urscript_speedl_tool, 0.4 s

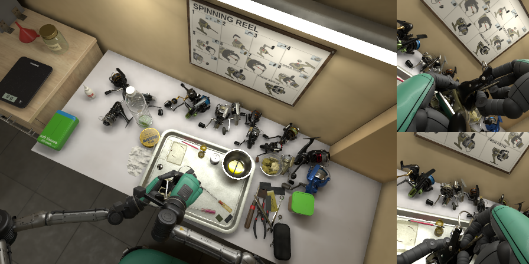R -48 842 155, -11 96 27, 65 -14 75, 0, tips 17 37 105, 19 56 107, 7 44 68, -10 41 61, -22 40 55. L -55 867 128, 99 5 -15, -15 0 -99, 75, tips 14 -3 125, 22 -96 125, 5 -90 125, -10 -43 55, -22 -42 51. Base. Camera 1039, 0 93 36, 100 0 0

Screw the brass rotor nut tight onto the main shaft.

speedl(in_tool([0.002, 0.002, 0.001, 0.00, 0.01, -0.09]), a=5) # right
rq_move(255) # right
set_thumb([0.001, -0.003, 0.003]) # right
set_index([0.000, 0.006, 0.004]) # right
set_middle([0.000, 0.000, -0.004]) # right
set_ring([0.000, 0.000, 0.000]) # right
set_little([0.002, 0.003, -0.002]) # right
speedl(in_tool([0.000, 0.000, 0.000, 0.00, 0.00, 0.00]), a=5) # left
rq_move(96) # left
set_thumb([0.000, 0.000, 0.000]) # left
set_index([0.000, 0.000, 0.000]) # left
set_middle([0.000, 0.000, 0.000]) # left
set_ring([0.000, 0.000, 0.000]) # left
set_little([0.000, 0.000, 0.000]) # left
set_base([0.000, 0.000, 0.000])
